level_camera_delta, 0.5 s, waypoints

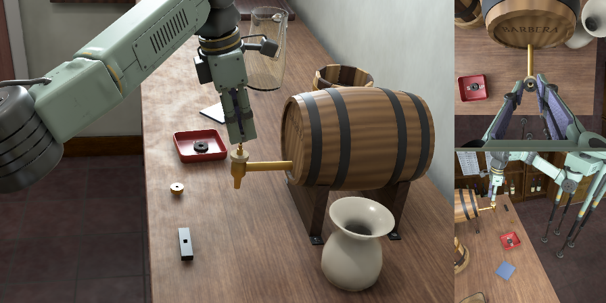R 47 452 819, 26 96 4, 15 0 -99, 24. Camera 637, 3 52 85, 100 -6 0

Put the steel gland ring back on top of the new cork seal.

R500514500500500500495
